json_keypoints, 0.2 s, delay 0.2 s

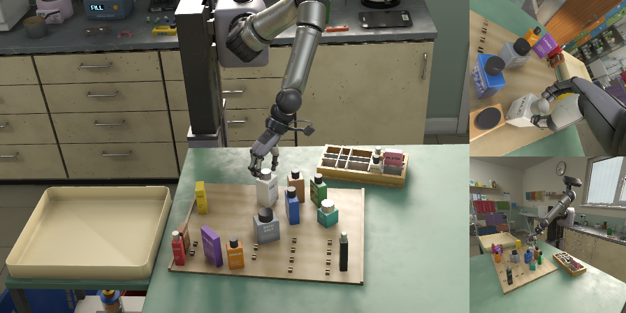R 140 -530 113, 0 0 -100, -75 -66 0, 36, tips 13 15 105, 20 64 105, 5 64 106, -8 34 55. Base. Camera 268 -1876 1102, -13 81 -57, 99 10 -8
{"arm": {"points": [140.1, -530.1, 232.6, 161.0, -511.6, 112.7, 119.0, -548.1, 112.6], "thumb": [12.6, 15.3, 104.7], "index": [20.1, 63.6, 105.3], "middle": [5.2, 63.5, 105.6], "ring": [-8.3, 33.9, 55.3]}, "base": [0.0, 0.0, 0.000]}

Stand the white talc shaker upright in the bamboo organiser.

{"arm": {"points": [139.9, -530.2, 227.3, 159.9, -512.6, 107.3, 120.1, -547.3, 107.3], "thumb": [12.7, 18.2, 104.7], "index": [20.1, 61.1, 105.3], "middle": [5.2, 60.6, 105.6], "ring": [-8.3, 33.7, 54.6]}, "base": [0.2, 0.2, 0.000]}
